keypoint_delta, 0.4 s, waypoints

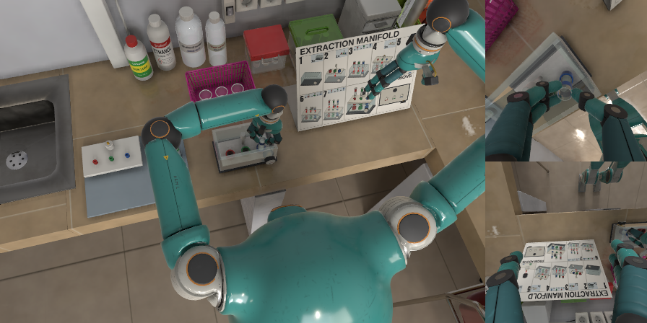R 389 770 538, -1 100 0, -97 -1 -23, 126, tips 0 -75 146, 12 74 147, -12 74 147. L 70 1045 529, -6 100 1, 87 6 -49, 12, tips 0 15 145, 12 -14 146, -12 -14 146. Base. Camera 1156, 0 92 40, 100 -1 0

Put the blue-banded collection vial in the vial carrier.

R499500500501498500501501500 L500517500489499507510500495t500493497i500506498m500506498 B500500500
